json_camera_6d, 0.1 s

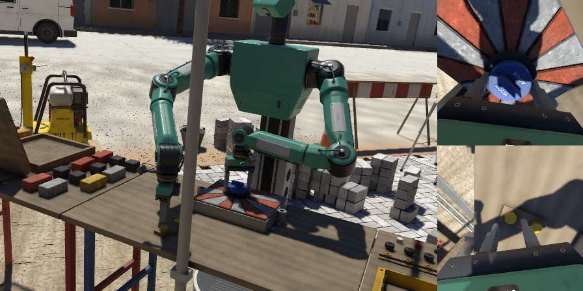R -181 230 1479, -10 95 30, 9 -29 95, 42. L 74 161 1747, -10 95 29, -97 -3 -24, 79. Base. Camera 748, 9 -95 -30
{"right": {"position": [-0.181, 0.230, 1.479], "rotation": [-0.991, -0.123, 0.058, 0.092, -0.288, 0.953], "gripper": 0.042}, "left": {"position": [0.074, 0.161, 1.747], "rotation": [0.216, 0.303, -0.928, -0.971, -0.028, -0.236], "gripper": 0.079}, "base": [0.000, 0.000, 0.000]}

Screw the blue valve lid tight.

{"right": {"position": [-0.180, 0.230, 1.479], "rotation": [-0.991, -0.124, 0.058, 0.092, -0.288, 0.953], "gripper": 0.042}, "left": {"position": [0.074, 0.161, 1.747], "rotation": [-0.197, 0.263, -0.944, -0.976, -0.146, 0.163], "gripper": 0.069}, "base": [0.000, 0.000, 0.000]}
